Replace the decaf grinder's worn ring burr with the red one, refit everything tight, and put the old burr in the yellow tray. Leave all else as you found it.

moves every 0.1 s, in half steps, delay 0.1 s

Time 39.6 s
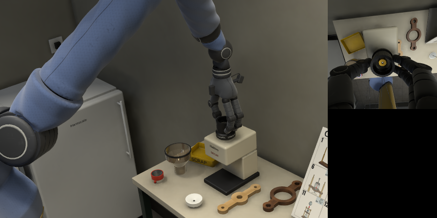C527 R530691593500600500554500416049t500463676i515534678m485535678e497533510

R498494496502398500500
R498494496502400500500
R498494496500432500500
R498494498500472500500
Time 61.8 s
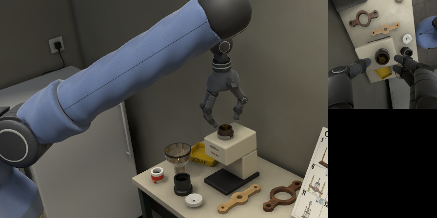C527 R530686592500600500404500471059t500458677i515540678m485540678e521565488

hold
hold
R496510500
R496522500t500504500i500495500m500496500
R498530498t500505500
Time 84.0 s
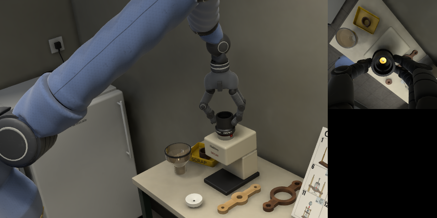C527 R529687593501600498598499478048t500465676i515535678m485536678e509546498

hold
hold
hold
R498498498500516500500
R498500498500532500500
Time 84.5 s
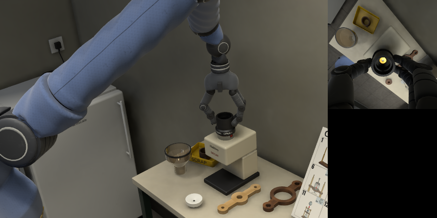C527 R529687593501600498597499477048t500465676i515535678m485536678e509546498

R498500500500538500500
R498502500500538500500
R498502498500538500500
R498504498500538500500
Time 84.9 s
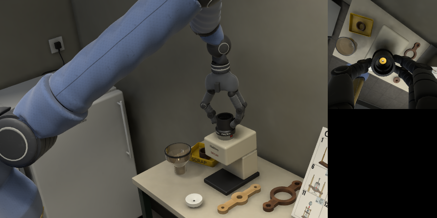C527 R529688593500600498587499451048t500465676i515535678m485536678e512550497

R496504499500538498500
R496504499500534498500
R496500499500522500500
hold
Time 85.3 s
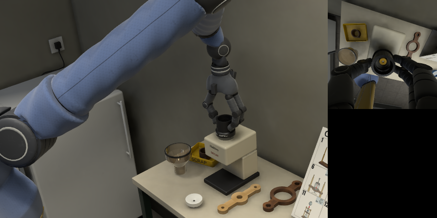C527 R529690593501600498571498430048t500465676i515535678m485536678e514553496

hold
hold
hold
R498500498t500522494i500482496m500481495
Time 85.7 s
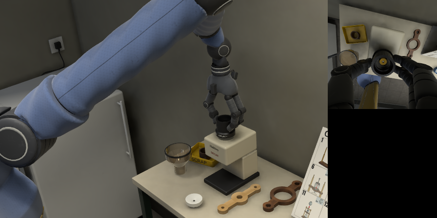C527 R529690593500600498570498429048t500465676i515535678m485536678e514553496

R498504498500502500500t500520494i500483496m500482495
R498504498500508500500t500519495i500484496m500483496
R498500498500520500500t500518495m500484496
R498500498500552498500t500517495i500485496
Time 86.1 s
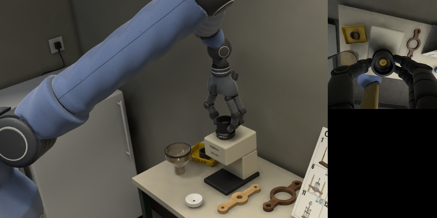C527 R529691593500600498567498426049t500464676i515535678m485536678e515554496

R498500498500584498500t500517496i500486497
R498500498500600500500t500517496m500485496
R498500498500604500500
R498500498500602500500t500516496m500486497
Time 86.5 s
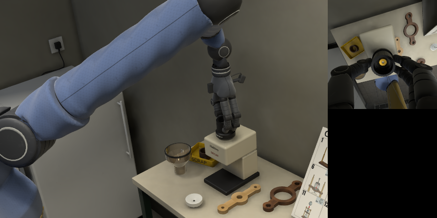C527 R530691593500600498522498402049t500464676i515535678m485536678e518559494

R498500498500600500500
R498498498500600500500
R498498498500600500500
R498498496500598500500
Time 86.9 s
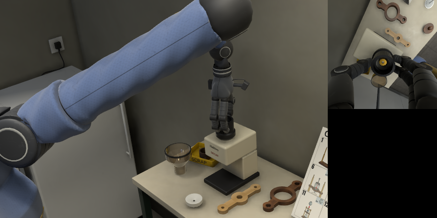C527 R530691593499600499442499419049t500464676i515535678m485536678e523569490

R496498497498598500500
R496498499498598500500
R496498499500598500500
R496498497500598500500
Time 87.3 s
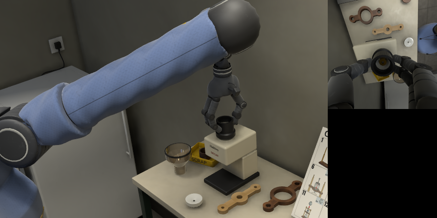C527 R530691593499600499402499478049t500464676i515535678m485535678e526576487

R496498497500598500500
R496498499500598500500
R496498499500598500500
R496498499500596500500e502506504
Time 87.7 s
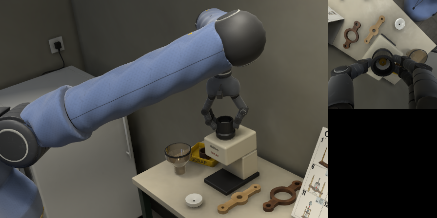C527 R530691593500600500413500549049t500463676i515535678m485535678e528582486

R496498499500592500500e497490506
R496498499500590500500
R496498499500592500500
R496498499500596500500e506516499
